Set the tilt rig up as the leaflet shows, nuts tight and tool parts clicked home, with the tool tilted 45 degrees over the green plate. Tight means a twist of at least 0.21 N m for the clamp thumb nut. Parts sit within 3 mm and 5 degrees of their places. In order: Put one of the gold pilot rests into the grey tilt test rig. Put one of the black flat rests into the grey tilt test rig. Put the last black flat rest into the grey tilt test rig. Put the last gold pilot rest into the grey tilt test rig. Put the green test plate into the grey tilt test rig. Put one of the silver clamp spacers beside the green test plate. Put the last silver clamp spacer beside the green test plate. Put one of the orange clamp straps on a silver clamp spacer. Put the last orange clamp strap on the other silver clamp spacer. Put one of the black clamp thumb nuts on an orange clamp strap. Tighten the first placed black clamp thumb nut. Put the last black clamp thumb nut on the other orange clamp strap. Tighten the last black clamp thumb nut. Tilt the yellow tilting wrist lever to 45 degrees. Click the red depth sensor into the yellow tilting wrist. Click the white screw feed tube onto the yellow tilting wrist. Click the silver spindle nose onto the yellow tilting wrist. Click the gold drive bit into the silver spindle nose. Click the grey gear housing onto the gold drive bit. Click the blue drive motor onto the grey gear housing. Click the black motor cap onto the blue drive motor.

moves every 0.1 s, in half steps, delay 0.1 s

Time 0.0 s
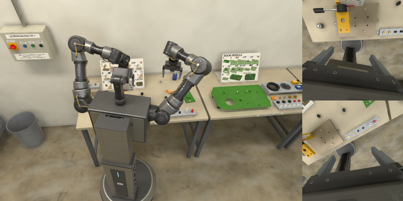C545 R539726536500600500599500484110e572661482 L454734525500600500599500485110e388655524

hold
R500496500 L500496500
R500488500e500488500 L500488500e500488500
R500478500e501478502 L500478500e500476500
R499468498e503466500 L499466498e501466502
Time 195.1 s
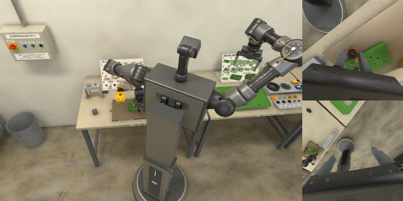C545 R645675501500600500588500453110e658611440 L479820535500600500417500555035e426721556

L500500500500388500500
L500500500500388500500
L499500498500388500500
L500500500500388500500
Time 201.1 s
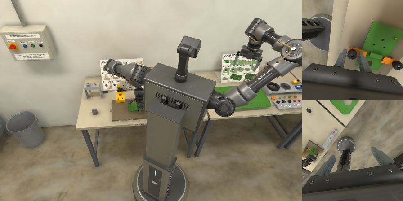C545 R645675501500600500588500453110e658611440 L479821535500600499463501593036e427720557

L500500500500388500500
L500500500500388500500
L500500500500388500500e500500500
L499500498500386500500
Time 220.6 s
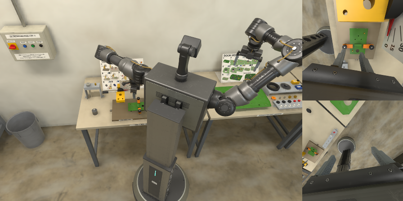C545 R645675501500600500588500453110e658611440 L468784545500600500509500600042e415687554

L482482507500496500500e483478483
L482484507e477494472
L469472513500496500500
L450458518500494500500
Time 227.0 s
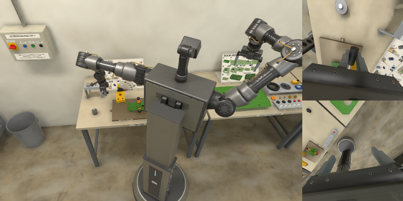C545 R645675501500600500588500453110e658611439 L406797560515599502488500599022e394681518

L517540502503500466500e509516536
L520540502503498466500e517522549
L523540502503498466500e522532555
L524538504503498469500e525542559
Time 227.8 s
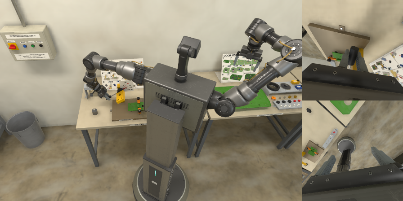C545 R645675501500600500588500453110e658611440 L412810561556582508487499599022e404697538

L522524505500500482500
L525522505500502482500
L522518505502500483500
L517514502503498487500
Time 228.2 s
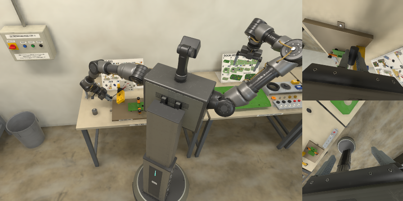C545 R645675501500600500588500453110e658611440 L416813561567574507488501599022e407714537

L511510501502498493500
L508506501
L506504501499500498500
hold
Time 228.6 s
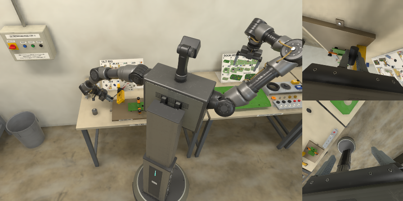C545 R645675501500600500588500453110e658611439 L417814561570571509488500599022e408720533

hold
L503502500500500500500
L500500500
hold
hold
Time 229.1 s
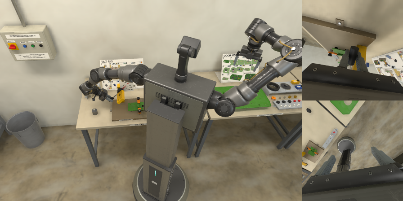C545 R645675501500600500588500453110e658611439 L417814561571570508488500599022e408721533

hold
L500500500500500500515
L500500500500500500512
hold
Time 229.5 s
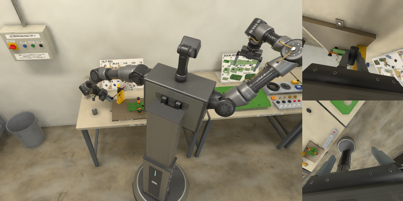C545 R645675501500600500588500453110e658611439 L417814561570570508488500599037e408721533

hold
L497496500
L487486497
L476474499500498500500e485478489
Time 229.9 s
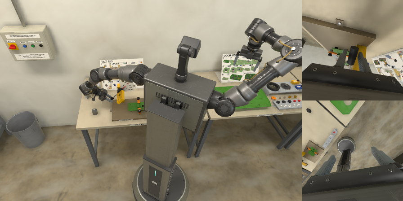C545 R645675501500600500588500453110e658611439 L416813561571570508488500599034e407720532

L465460511500496500500e480466485
L463452533501492502500e482464491
L471448568501482502500e487462503
L483450596501474502504e497462518
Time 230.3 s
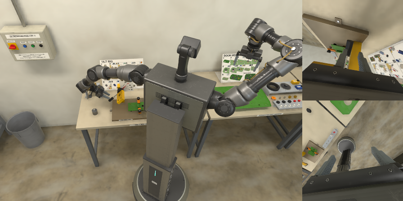C545 R645675501500600500588500453110e658611440 L409804568569571514481499598034e404713531

L493454609500468500500
L500454614499464498500
L509456612496460495497
L521462607491458495500
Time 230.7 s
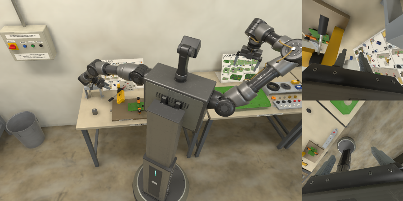C545 R645675502500600500588500453110e658611439 L409795591565570529457502590035e404704536

L538472603482452491500
L558484590476452489500
L580502569471456490500
L595518546467462494500
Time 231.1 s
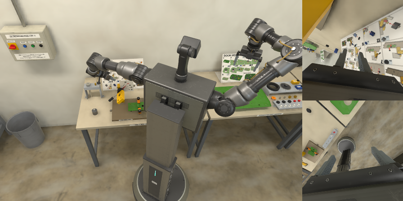C545 R645675501500600500588500453110e658611440 L421792610559571539431519570035e404695540

L603528522463472499500
L605532502465482505500
L608534487466492509500
L607532477469498513500
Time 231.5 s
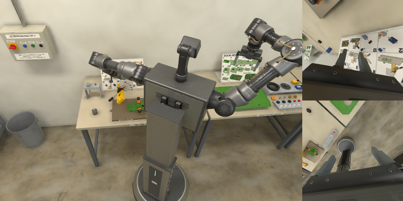C545 R645675501500600500588500453110e658611440 L443798612552580528421533553035e408697544

L605530471471504518500
L604530466472508523500
L603524465476514527500
L603520462480522532500
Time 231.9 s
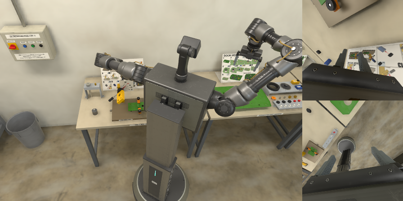C545 R645675501500600500588500453110e658611440 L465804606540591510419530551035e416703553

L602514463485528535500e580530569
L600510467490532539500e595524575
L606504475497538541500
L604500485503540539500
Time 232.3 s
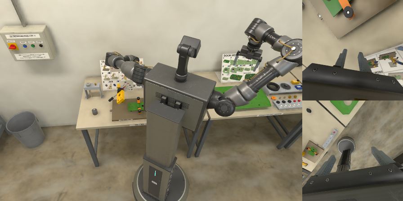C545 R645675501500600500588500453110e658611440 L486806599515599497427513567035e434709567

L605496489507540533500
L608498489508538529500e635506557
L610500490509534524500e641488552
L609500488510530518500e637480541
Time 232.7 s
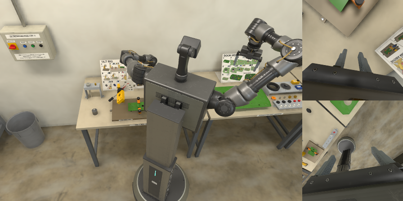C545 R645675501500600500588500453110e658611440 L508805597494600502447495585035e461710579

L611502481509528514500e634482527
L610504477508524509500e629488516
L610506470505522506500e623490505
L609508465504520502500e616498496
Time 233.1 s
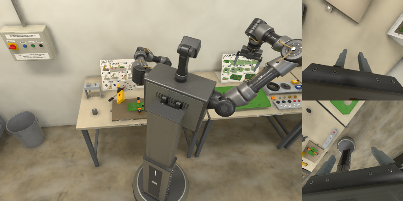C545 R645675501500600500588500453110e658611440 L531806593487599509464486592035e488707583

L605510458503518500500
L604510453502516499500
L601510446499512498500
L601512440497512497500
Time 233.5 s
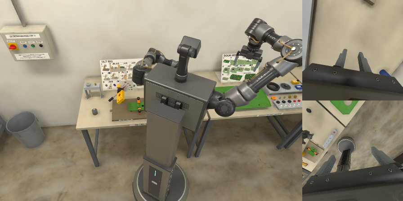C545 R645675501500600500588500453110e658611440 L553808583489599512475486596035e509710579

L596512434496510495500
L592512432496510495500
L591512431495510494500
L590512426493508495500
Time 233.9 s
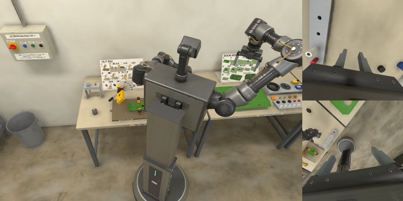C545 R645675501500600500588500453110e658611440 L573811569492599509482489598035e526713571

L584512423492506494500
L582510420492506494500
L576510422492506494500
L565510428492506494500
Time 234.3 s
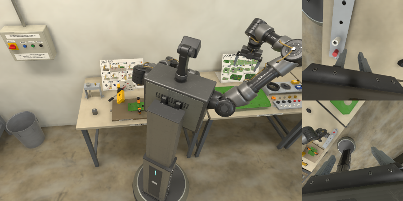C545 R645675501500600500588500453110e658611440 L590813553497600504486496599035e540717561

L550514441492504494500
L534516459
L518518480
L506516495499500498500
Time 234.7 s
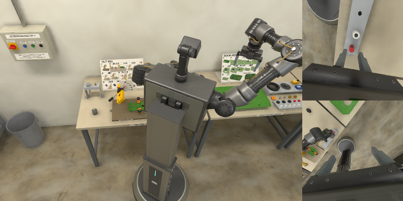C545 R645675501500600500588500453110e658611440 L598816544499600500487500599035e545719556

L498512501
hold
hold
hold
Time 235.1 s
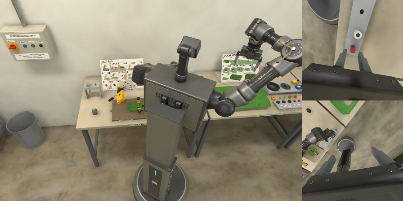C545 R645675501500600500588500453110e658611440 L598818544500600500487500599035e546721554

hold
L500508500
L500518500
L499532498
L497540500
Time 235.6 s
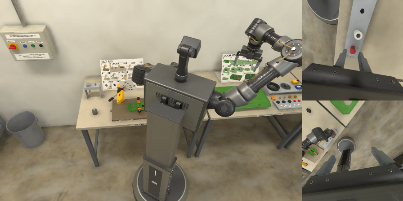C545 R645675501500600500588500453110e658611439 L598821544500600500487500599035e546722554

L499536498
L500522500502502499500
L500512500
L498506501
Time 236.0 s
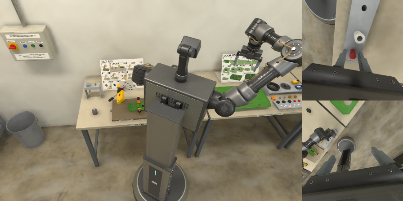C545 R645675501500600500588500453110e658611439 L598827544500600500488500599035e546726550

hold
L500500500
L500500500500500500475
hold
hold
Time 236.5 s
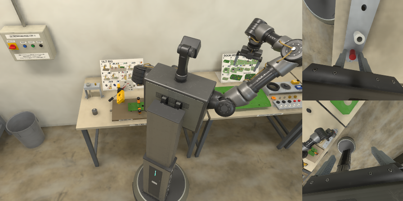C545 R645675501500600500588500453110e658611439 L598828544500600500488500599031e546726550

hold
hold
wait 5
L499484498
L498464501
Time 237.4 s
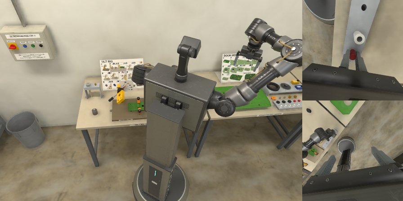C545 R645675501500600500588500453110e658611439 L598827544500600500488500599017e546726551

L490446510
L478436521500500497500
L450436528499500493500
L424436531500500490500
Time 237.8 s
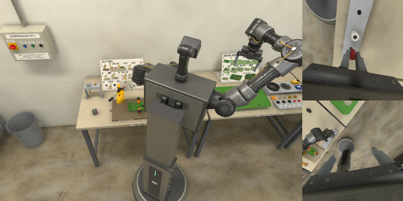C545 R645675501500600500588500453110e658611439 L595816547502600501488499599017e538719562

L407444525500500490500
L400450520500500490500
L395456514501500489500
L395460508501500489500e379478548
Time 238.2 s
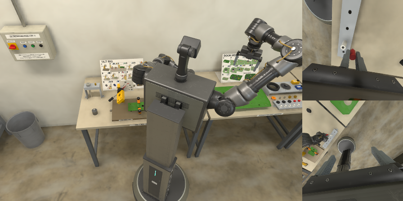C545 R645675502500600500588500453110e658611440 L578806551509600502488499599017e521715573

L396462505500500487500e380474536
L393464505500500487500e368480528
L393466502500500487500e362484518
L392468503501500486500e355486505
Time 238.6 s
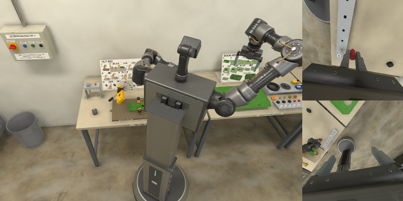C545 R645675501500600500588500453110e658611439 L554796553519598503488499599017e488709582

L393468502500500484500e346486489
L395470498500500484500e338486475
L394470497502500483500
L391472496503500485500
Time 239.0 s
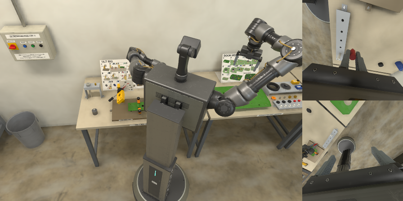C545 R645675502500600500588500453110e658611439 L532790553530595504488500599017e454706578

L394472497503500485500
L394474497502500483500
L392474495502500483500
L391472493502500483500
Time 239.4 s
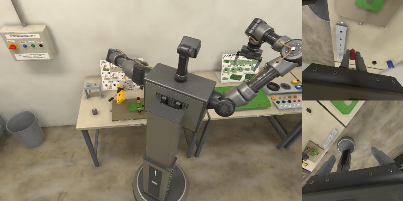C545 R645675502500600500588500453110e658611439 L509784553541591505488500599017e419699557

L390474492502500483500
L394476491502500483500
L394478491501500486500
L391478491501500486500e451434380
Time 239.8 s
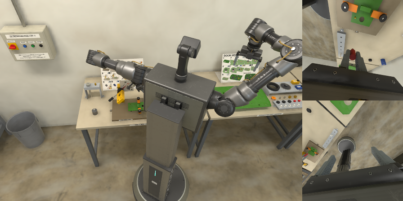C545 R645675501500600500588500453110e658611439 L487779551551586507488500599017e399683530

L391478491501500486500e463442385
L392480488502500483500
L391482483501500486500
L391484483501500486500
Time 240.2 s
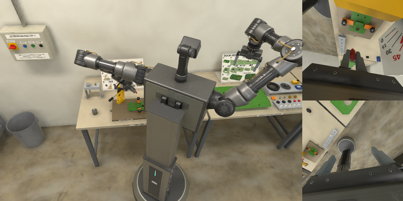C545 R645675501500600500588500453110e658611440 L464774549560580508488500599017e393671508

L391486481501500489500
L394490475501500489500e498478450
L402498469500500490500
L417506465501500492500
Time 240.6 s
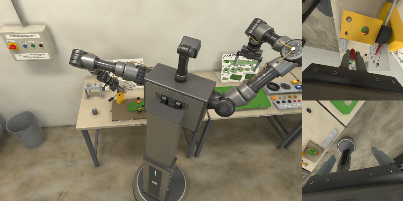C545 R645675501500600500588500453110e658611440 L441771544567574509488499599017e392666498

L451518462501500494500
L489526465499500496500
L512524480
L515516496
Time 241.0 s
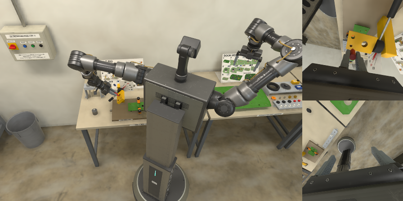C545 R645675501500600500588500453110e658611439 L433775537570571509488500599017e392668497

L511510501
hold
hold
hold
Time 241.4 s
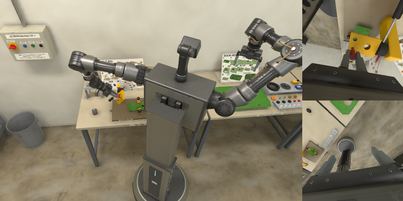C545 R645675501500600500588500453110e658611439 L435777537570571508488500599017e392669498

hold
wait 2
L500500500
L500502500
L500502500502500499500
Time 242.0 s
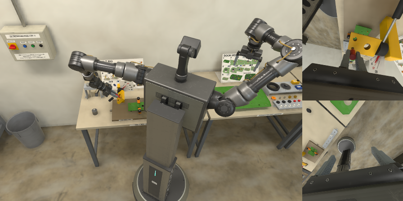C545 R645675501500600500588500453110e658611440 L435777537570571508488500599017e392669498

hold
hold
hold
L503502500
L506506501
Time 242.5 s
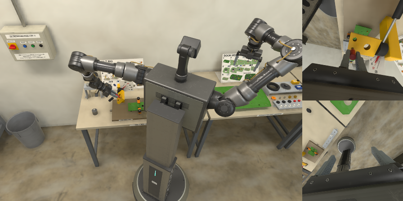C545 R645675501500600500588500453110e658611440 L435777537570571509488500599017e392669498

L508508501
L508508501
L508508501
L508508501
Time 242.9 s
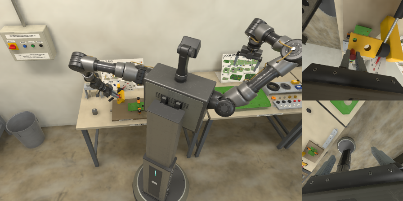C545 R645675501500600500588500453110e658611439 L437779537570571509488500599017e392671499

L508508501
L508508501
L508508501
L508508501
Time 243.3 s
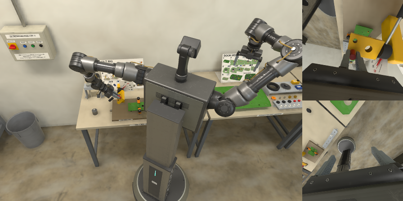C545 R645675501500600500588500453110e658611439 L438781537570571509488500599017e391672500

L507506502
L506504501
L506504501
L506506501
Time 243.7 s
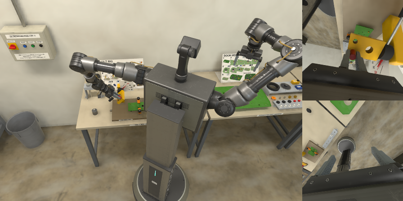C545 R645675501500600500588500453110e658611440 L439782537570571509488500599017e391673501

L507508502
L508508501
L508508501500500500500
L501500502
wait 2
